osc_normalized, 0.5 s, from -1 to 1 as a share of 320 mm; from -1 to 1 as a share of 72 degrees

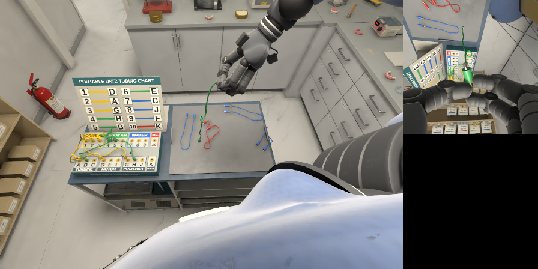R 482 -276 480, 11 56 -82, -94 32 9, 0, tips 0 -10 159, 15 11 160, -15 4 160. Base. Head -25 58. Camera 116 -39 900, 47 -22 -85, -43 -90 0

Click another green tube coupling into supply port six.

[0.038, 0.160, -0.127, 0.047, 0.111, -0.076, 1.00, 0.000, 0.000, 0.000, 0.000, 0.000, 0.000, 0.000, 0.000, 0.000, 0.000, 0.000, 0.000, 0.000, 0.000]
